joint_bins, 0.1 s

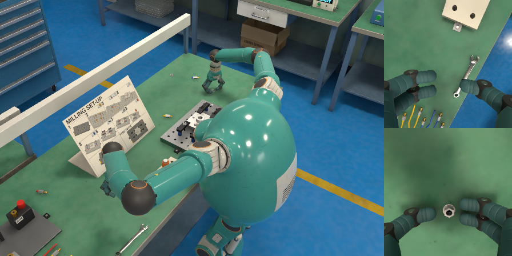R joints 59 76 -73 62 99 -67 -64, 464 -560 2, 1 0 -100, 48 88 1, 30, tips 0 -24 129, 12 23 131, -12 23 130. L joints 78 113 -80 132 -80 73 -126, 278 401 158, 0 0 -100, -95 -30 0, 30, tips 0 24 130, 12 -23 131, -12 -23 131. Torso joints 489. Base. Camera -456 1009 1311, 42 -62 -66, -82 -57 1

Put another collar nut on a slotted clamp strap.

128 127 128 127 128 128 128 60 128 128 128 128 128 128 128 128 128 128 128 128 128 128 128 128 61 128 128 128 128 128 128 128 128 128 128 128 128 128
